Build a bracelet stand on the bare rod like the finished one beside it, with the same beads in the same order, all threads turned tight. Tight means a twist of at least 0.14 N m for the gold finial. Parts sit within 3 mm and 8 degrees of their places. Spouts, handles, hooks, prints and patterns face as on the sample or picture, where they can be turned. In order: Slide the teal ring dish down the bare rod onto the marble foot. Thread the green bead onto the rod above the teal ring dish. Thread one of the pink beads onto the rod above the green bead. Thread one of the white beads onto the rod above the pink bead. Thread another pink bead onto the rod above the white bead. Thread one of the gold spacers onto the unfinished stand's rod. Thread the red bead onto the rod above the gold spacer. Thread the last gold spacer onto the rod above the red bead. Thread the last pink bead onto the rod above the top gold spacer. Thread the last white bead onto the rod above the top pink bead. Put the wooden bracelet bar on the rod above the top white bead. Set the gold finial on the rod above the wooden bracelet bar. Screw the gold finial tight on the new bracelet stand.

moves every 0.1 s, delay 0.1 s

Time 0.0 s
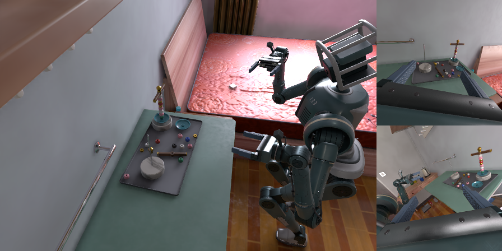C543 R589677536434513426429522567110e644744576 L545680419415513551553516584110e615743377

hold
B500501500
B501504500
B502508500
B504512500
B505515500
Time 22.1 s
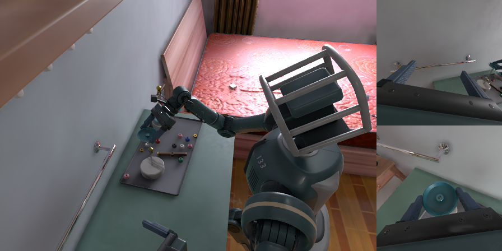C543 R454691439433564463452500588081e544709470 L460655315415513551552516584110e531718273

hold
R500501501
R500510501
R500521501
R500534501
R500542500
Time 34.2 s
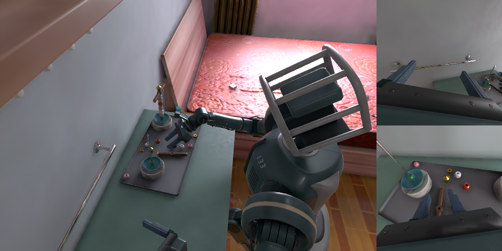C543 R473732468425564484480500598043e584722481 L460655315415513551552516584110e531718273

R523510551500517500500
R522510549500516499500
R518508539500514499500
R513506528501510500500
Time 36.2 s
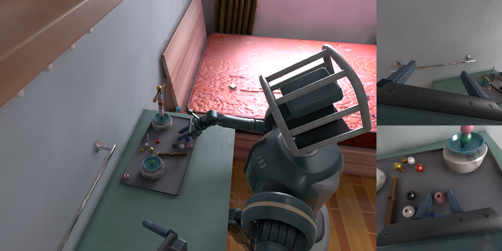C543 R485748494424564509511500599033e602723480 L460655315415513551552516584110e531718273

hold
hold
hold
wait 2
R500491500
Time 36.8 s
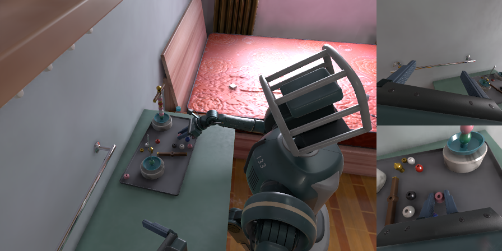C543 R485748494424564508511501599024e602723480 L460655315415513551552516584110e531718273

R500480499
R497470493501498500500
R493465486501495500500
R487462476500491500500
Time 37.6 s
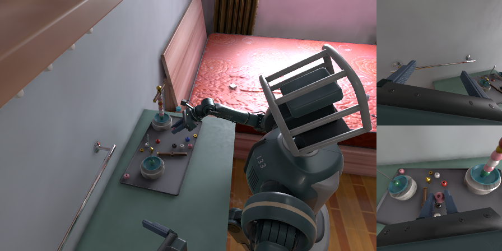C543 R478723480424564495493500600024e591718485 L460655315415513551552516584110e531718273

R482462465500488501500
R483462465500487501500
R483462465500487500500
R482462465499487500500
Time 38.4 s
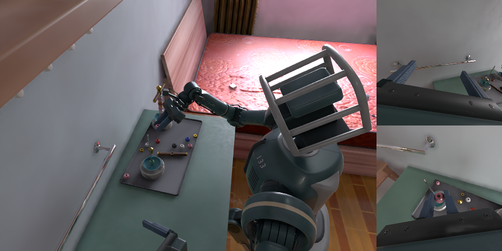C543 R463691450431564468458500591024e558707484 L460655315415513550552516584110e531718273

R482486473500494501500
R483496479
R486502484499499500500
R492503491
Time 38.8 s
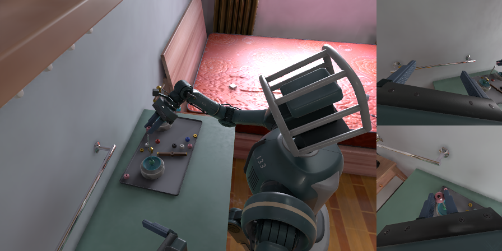C543 R455685440433564463451500587024e546702479 L460655315415513551552516584110e531718273

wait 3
R500500500
hold
R500501500
R501503500
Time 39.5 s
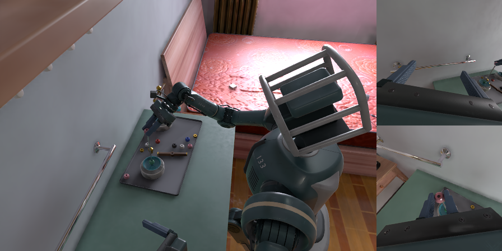C543 R454686438433564463451500587024e544702477 L460655315415513551552516584110e531718273

R501505501
R500505501
R500505500
R500505500
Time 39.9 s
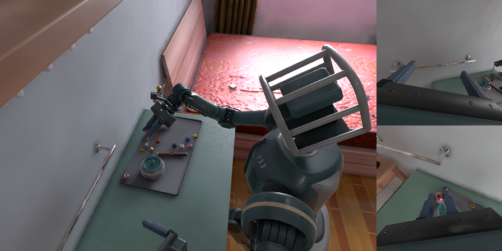C543 R454688439433564462451500587024e545703478 L460655315415513551552516584110e531718273

R500505500
R500505500
R500506500
R500505500
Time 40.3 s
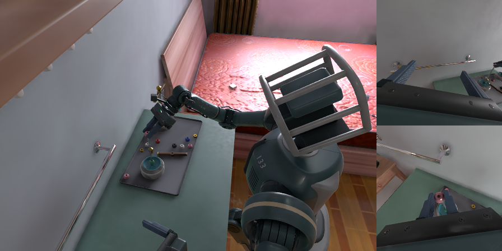C543 R454690439433564462451500587024e546704478 L460655315415513551552516584110e531718273

R500503500
hold
hold
R500508500
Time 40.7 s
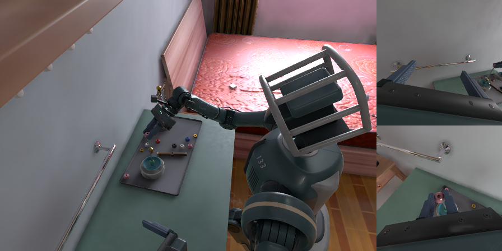C543 R454691439433564463451500587024e547705478 L460655315415513551552516584110e531718273

R500517500
R501529500
R501536500501500500500
R500540500
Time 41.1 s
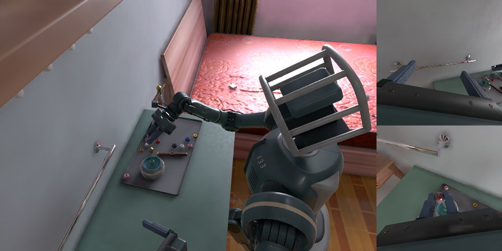C543 R454700439433564463452500587024e550708477 L460655315415513551552516584110e531718273

R500540500
R500540500
R500539500
R500535500e512514493
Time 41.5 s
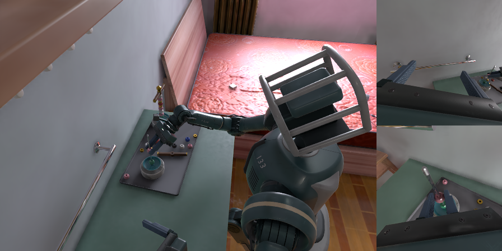C543 R454717439433564463451500587024e556714476 L460655315415513551552516584110e531718273

R500530500
R500521500
R500513500500501499516
hold
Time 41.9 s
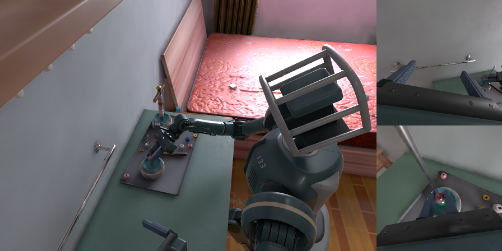C543 R454728439433564463451499587024e561719474 L460655315415513551552516584110e531718273

R500502500500500500500
hold
hold
hold
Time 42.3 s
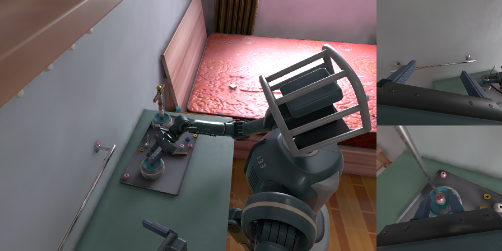C543 R454729439433564463452500588040e561720474 L460655315415513551552516584110e531718273

R507494503
R513488508500500500497
R514485518
R509489527500501500500
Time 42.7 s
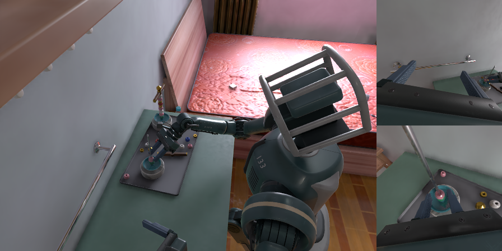C543 R458726441433564463452500588037e563719475 L460655315415513551552516584110e531718273

R499498538500502500500
R489508546500503501500
R482513549499503501500
R480515548499503501500
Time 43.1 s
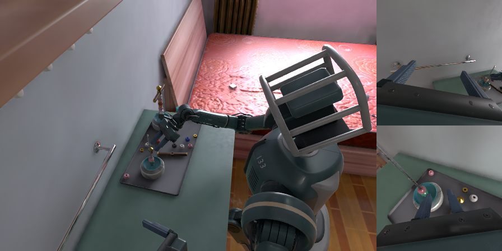C543 R456726458431564465455500589037e566716481 L460655315415513551552516584110e531718273

R478519543499503501500
R476523537500503502500
R479522527500503501500
R484517517500503501500
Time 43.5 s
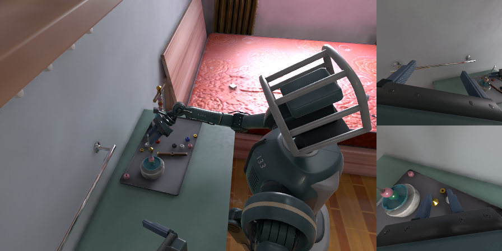C543 R447734475429562467458500591037e561713481 L460655315415513551552516584110e531718273

R492509507
R497504502
hold
R500500500
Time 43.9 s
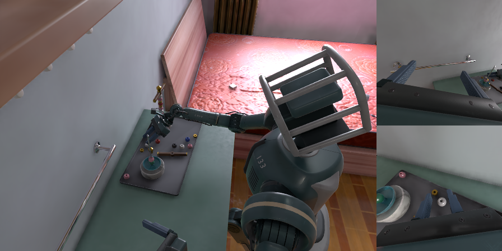C543 R444738478428562469460500592037e558712479 L460655315415513551552516584110e531718273

R500501500e499502497
R501507500
R501515500
R500517501
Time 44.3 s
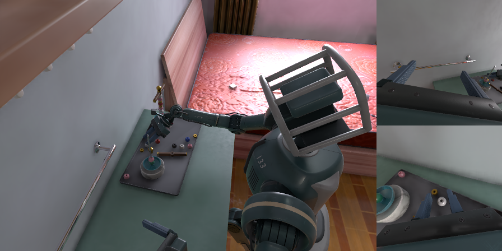C543 R445739478428562469460500592037e558713478 L460655315415513551552516584110e531718273

R499516501
R500514500
R500513499
R500508500
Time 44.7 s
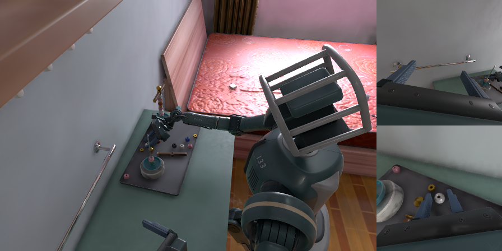C543 R445746478428562469460500592037e558715477 L460655315415513551552516584110e531718273

hold
hold
R501501500500500500463
hold
R500501500
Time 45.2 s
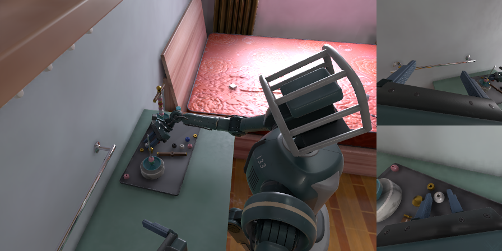C543 R445747478428562469460499592034e558715477 L460655315415513551552516584110e531718273

hold
hold
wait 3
R500492500
R500482499
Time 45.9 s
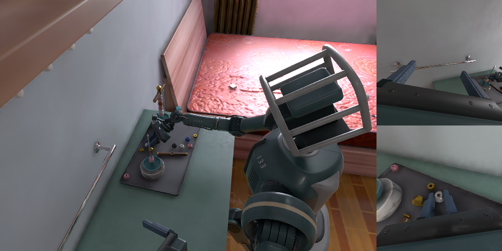C543 R445747478428561469460499592023e558715477 L460655315415513551552516584110e531718273

R501469496500499500500
R503463491
R505457484500498500500e501495507
R507455477500498500500e500495505
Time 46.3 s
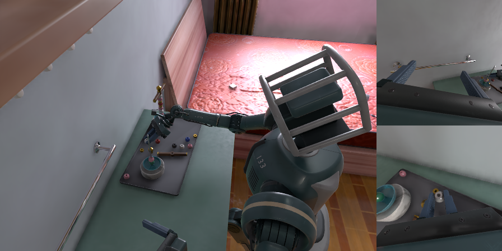C543 R445736477428562468459500591023e559713480 L460655315415513551552516584110e531718273

R509455474500497500500e499494505
R510456474
R511456474500498500500
R511455474500498500500
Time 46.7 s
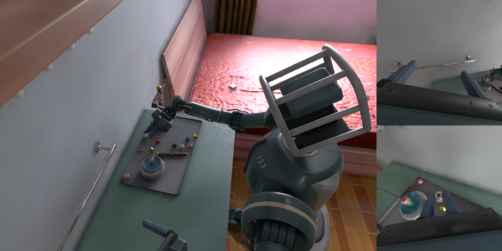C543 R449718466429562466457499590023e559711482 L460655315415513551552516584110e531718273

R511456474499497500500
R511456474499497500500
R511456474
R510458474500498500500e483487497
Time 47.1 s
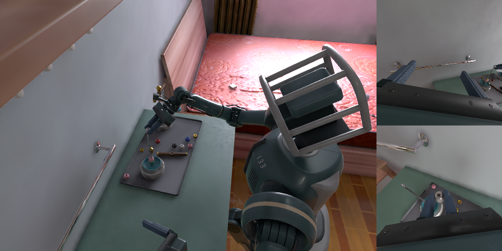C543 R453699455430562464454500589023e555706484 L460655315415513551552516584110e531718273

R506470473500498500500
R501482472
R498494475
R496500480
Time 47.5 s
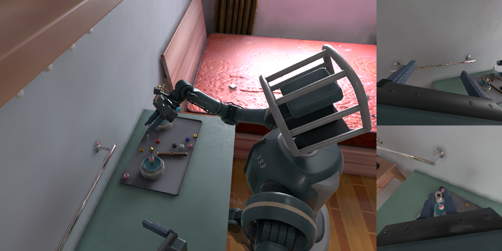C543 R455686444431562462452500588023e549701482 L460655315415513551552516584110e531718273

R497503488
hold
hold
hold
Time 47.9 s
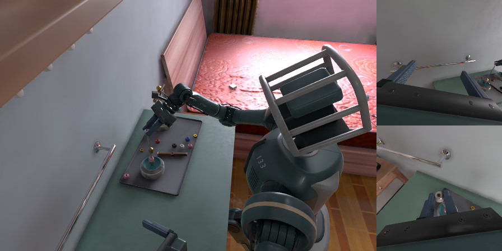C543 R454686438431562462452500588023e547702480 L460655315415513551552516584110e531718273

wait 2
R500502501
R500504500
R500505500
R500504500
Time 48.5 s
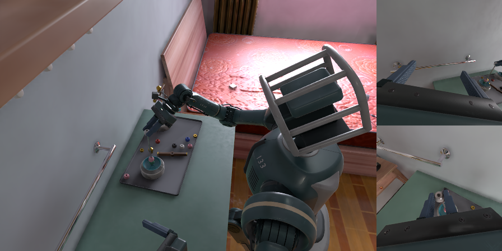C543 R454688439431562462452500588023e547702480 L460655315415513551552516584110e531718273

R500504500
R500505500
R500506500
R500506499
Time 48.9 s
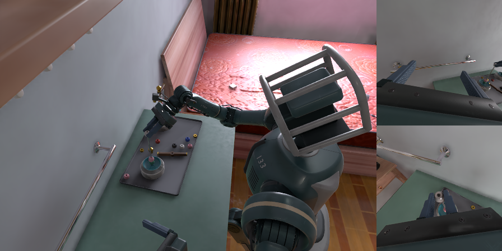C543 R454689439431562462452500588023e548703480 L460655315415513551552516584110e531718273

R500505499
R500505500
hold
R500502499
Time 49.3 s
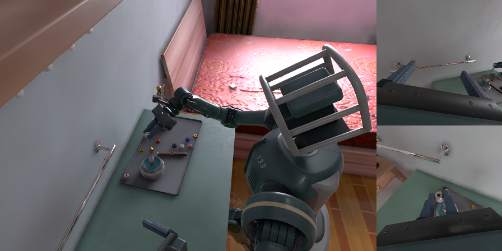C543 R454692439431562462452500588023e549704480 L460655315415513551552516584110e531718273

hold
hold
R500509499
R500519499
R500532499499499500500
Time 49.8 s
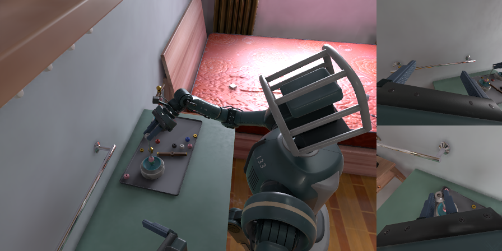C543 R454694439431562463452500588023e549705480 L460655315415513551552516584110e531718273

R500539499
R500543499
R500543499
R500540499
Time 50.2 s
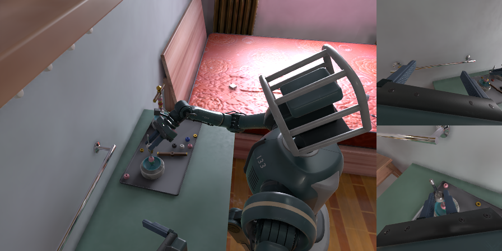C543 R454710439431561462451500587023e556712479 L460655315415513551552516584110e531718273

R500535499
R500525499
R500515498500500500516
R500507498
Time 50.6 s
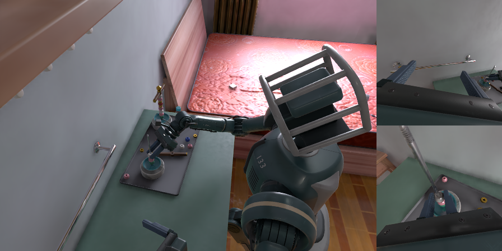C543 R454723439431561462451500587023e561717477 L460655315415513551552516584110e531718273

hold
hold
R500500501
hold
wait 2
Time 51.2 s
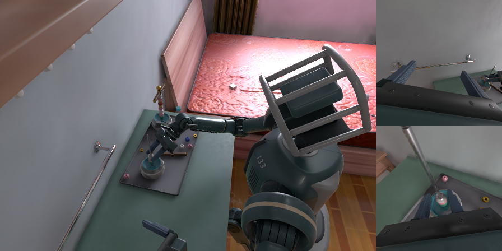C543 R455724438431561462451500587039e561717477 L460655315415513551552516584110e531718273

R506494504
R513488507500500499496
R520485505501503498500e511500507
R524486500501507497500
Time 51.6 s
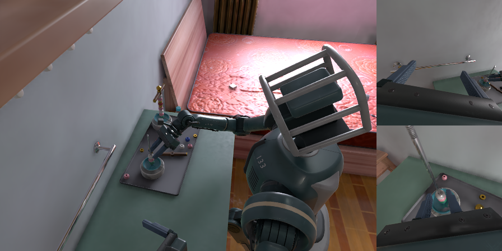C543 R458721440431562462452500588035e563717478 L460655315415513551552516584110e531718273

R523494490502511496500
R517501482502515495500
R508506477501517494500
R500505478501517495500
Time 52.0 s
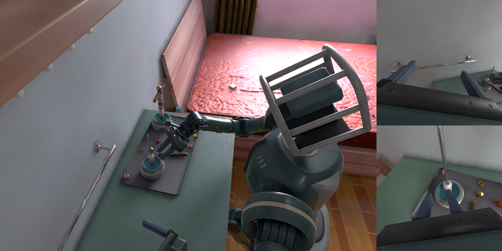C543 R466719435430567476468500595035e566719478 L460655315415513551552516584110e531718273

R492505479501517496500
R487506478500518496500e473501474
R483508478500518495500e469493480
R481509481500517496500e468486485
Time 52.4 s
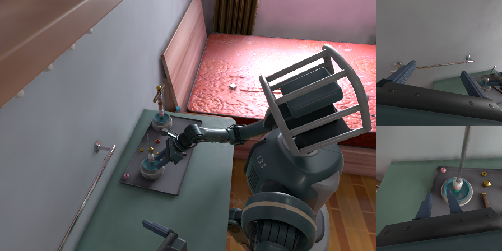C543 R463722426430572494493501600035e557721467 L460655315415513551552516584110e531718273

R478511485500517496500e468483486
R475512488499517495500e467478486
R469514494499517495500e468476485
R465517500499517496500e470476482
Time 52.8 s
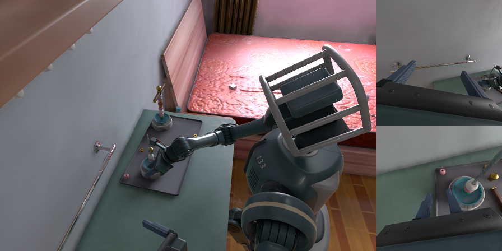C543 R453726421436576511518500598035e543714461 L460655315415513550552516584110e531718273

R464520504499515496500e473476483
R466521507498512496500e476475486
R471521510498508496500e480476491
R476521511498505496500e485478494
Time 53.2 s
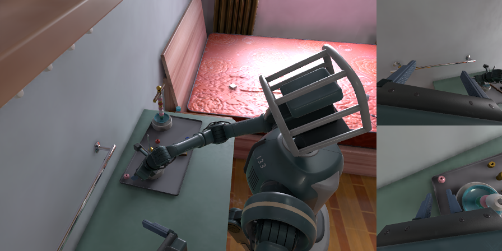C543 R438734423444579523538500593035e531704454 L460655315415513550552516584110e531718273

R482519511498503497500e489482496
R487515510498502497500e492486496
R493509506e496492498
R497503502
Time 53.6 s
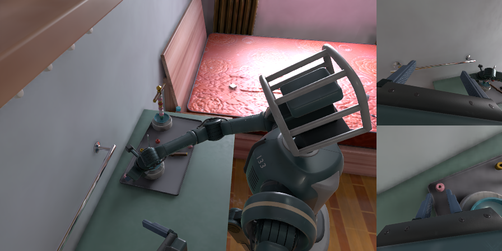C543 R431741429448582524543500590035e526696452 L460655315415513551552516584110e531718273

hold
hold
R494500503e496494499
R488501507e493488496
R486504507e494488494
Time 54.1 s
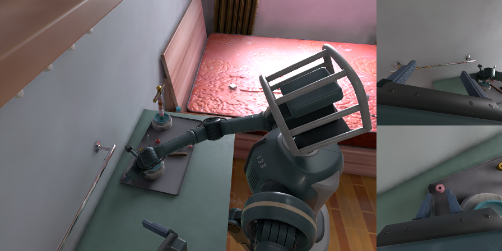C543 R431741429448582524542500591035e525694451 L460655315415513551552516584110e531718273

R490508506e495493493
R495512503e498498495
R498511501e499500497
R500508500
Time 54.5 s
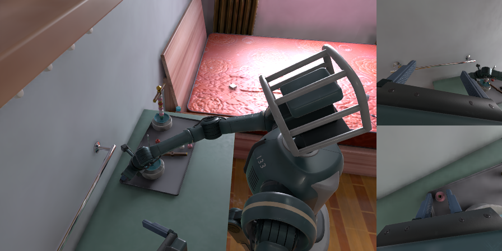C543 R426744432448582524543500591035e523691449 L460655315415513551552516584110e531718273

hold
hold
R500500500500500500465
hold
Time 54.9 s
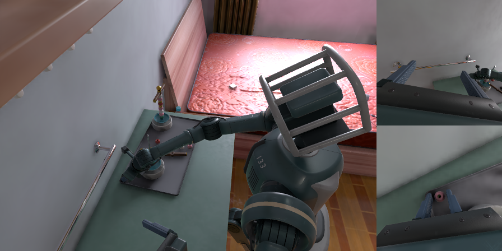C543 R426746432448582524542500591035e523691448 L460655315415513551552516584110e531718273

hold
hold
hold
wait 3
R501491499
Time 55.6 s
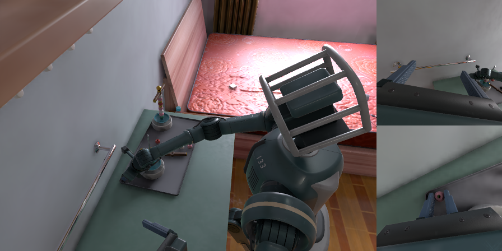C543 R426746432448582524543500590024e523691448 L460655315415513551552516584110e531718273

R504481498
R513471494501499500500
R521466490
R520458489500498500500
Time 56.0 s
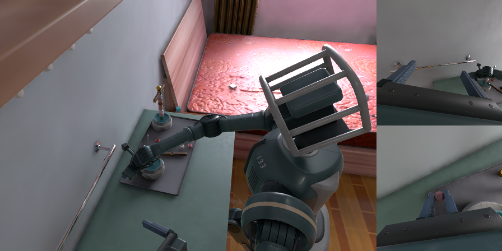C543 R428739431448582524542500591024e523690452 L460655315415513551552516584110e531718273

R515452490500496500500
R513450491500495500500
R514450492500493500500
R518452496500489500500
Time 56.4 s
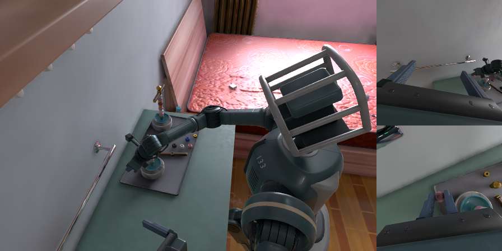C543 R435721426447582521537500593024e524683460 L460655315415513551552516584110e531718273

R521455501500485500500
R523461504500483500500
R524465506500482500500
R524468507501482500500
